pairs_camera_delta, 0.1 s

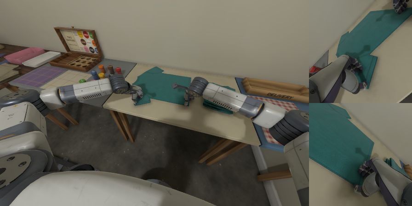R 205 -10 674, -1 70 72, 27 -69 67, 37, tips 15 21 124, 22 73 125, 4 73 125, -12 74 122, -28 76 109. L -110 -19 682, -1 68 73, -43 66 -62, 38, tips 15 -20 124, 21 -73 126, 4 -73 125, -12 -74 122, -28 -76 109. Base. Camera 512, 0 -67 -74

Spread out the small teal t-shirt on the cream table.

R: position x=+0 y=+3 z=+3 rotation rx=+0.5 ry=-0.3 rz=-0.4 grip=+1 thumb thumb_x=+0 thumb_y=+0 thumb_z=+0 index index_x=+0 index_y=-1 index_z=+0 middle middle_x=+0 middle_y=+0 middle_z=+0 ring ring_x=+0 ring_y=+0 ring_z=+0 little little_x=+0 little_y=+0 little_z=+0 | L: position x=+0 y=+3 z=+2 rotation rx=-0.3 ry=-0.1 rz=+0.1 grip=+1 thumb thumb_x=+0 thumb_y=-1 thumb_z=+0 index index_x=+1 index_y=-2 index_z=+0 middle middle_x=+0 middle_y=-1 middle_z=+0 ring ring_x=+0 ring_y=+0 ring_z=+0 little little_x=+0 little_y=+0 little_z=+0
